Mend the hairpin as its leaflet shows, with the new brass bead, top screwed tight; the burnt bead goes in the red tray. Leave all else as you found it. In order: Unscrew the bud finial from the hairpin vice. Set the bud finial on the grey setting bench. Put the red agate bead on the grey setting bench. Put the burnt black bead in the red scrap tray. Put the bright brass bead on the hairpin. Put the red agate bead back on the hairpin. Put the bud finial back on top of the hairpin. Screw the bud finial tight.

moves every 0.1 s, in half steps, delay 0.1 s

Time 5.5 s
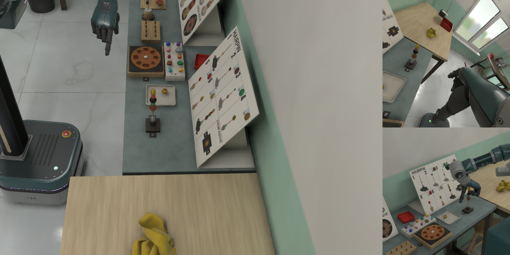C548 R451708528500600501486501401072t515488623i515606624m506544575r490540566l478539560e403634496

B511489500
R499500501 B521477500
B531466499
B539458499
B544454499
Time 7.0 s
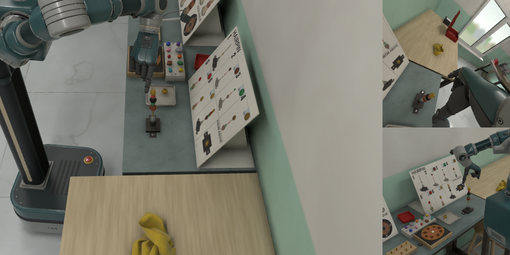C548 R485708487500600500486500401072t515488623i515606624m506544574r490540566l478539560e438633455

hold
hold
hold
hold
R497498503500506500500
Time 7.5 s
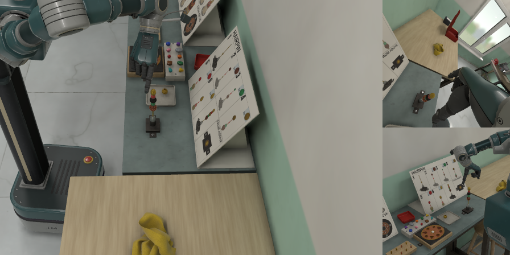C548 R486708487500600501486501401072t515488623i515606624m506544574r490540566l478539560e438634455

R499500501500534500500t500506502i500495502
R499500501500566500500t500511502i500489502
R499500501500584500500t500511501i500489501e524510524
R497500503499588501500t500511500i500488500
R496500501499588501500t500509499i500490499
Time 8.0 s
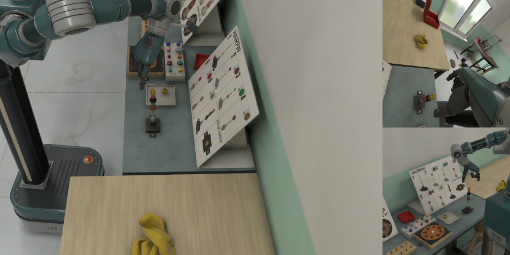C548 R486708487500600501444501417054t515499625i515593626m506544575r490540566l478539560e441635458

R496500501500584500500t500510500i500489500
R500506500500568500500t500511500i500488500e510512499
R501512501500550500500t500511500i500488500
R501516504500538500500t500510500i500494500e513520490
R503518506500536500500t500508500i500495500e515530478
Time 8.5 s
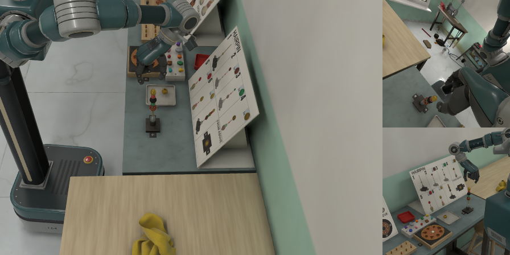C548 R486710487500600500407500463029t515515625i515575625m506544574r490540566l478539560e444638459

R504518501500536500500t500499500l501500499e513532476
R504518501500536500500t500505499i500489499m500500498r500500498l501500498e510532476
R503518503500536500500t500503500i500499500m501500500r499500500l501500500e508534473
R501518504500536500500t500508499i500495499m500500499r500500499l500500499e506536469
R501520501500534500500t500501500i500504500m500500501r500500501l500500501e505536470
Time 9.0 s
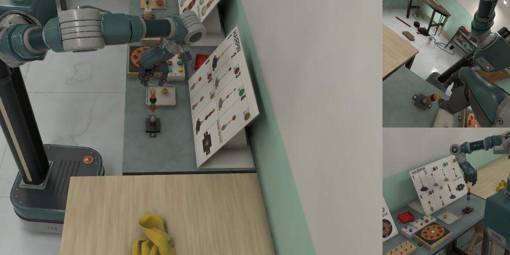C548 R488714487500600500400500493018t515523624i516569625m507544574r490540566l479539559e447645454

R501520501499528499500t500499500e503528477
R500524503499518499500e504520487
R497528503e506514494
R497530503
R499526501
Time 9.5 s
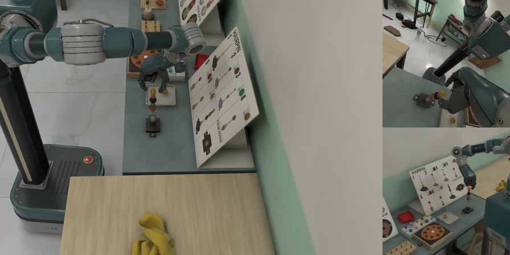C548 R488721487500600499401500511019t515523624i516571625m506544574r490540566l479539560e448651449

R499516501
hold
R497500503
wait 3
R499494504500498500500t500502500i500499500
R498492507500496500500t500505500i500497500
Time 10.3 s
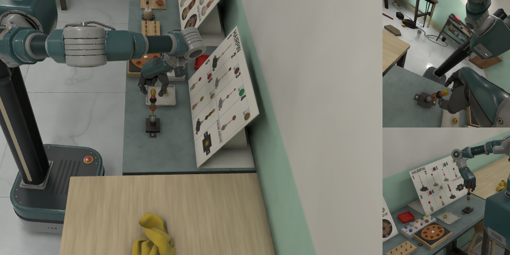C548 R488724487500600499401500510020t515523624i516571625m506544574r490540566l479539560e449652449

R498492507
Rt500504500i500497500
Rt499504500i499497500
Ri499497500
Rt500504500i500496500
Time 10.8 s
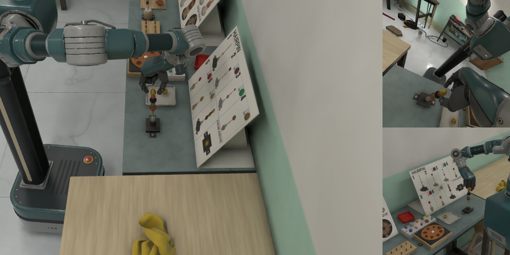C548 R488723488500600499400500508012t515529624i516568625m506544574r490540566l479539560e449652450

Rt500503500i500496500
Rt500504500i500496500
Rt500499500i500496500
Ri500496500
Rt500503499i500498499
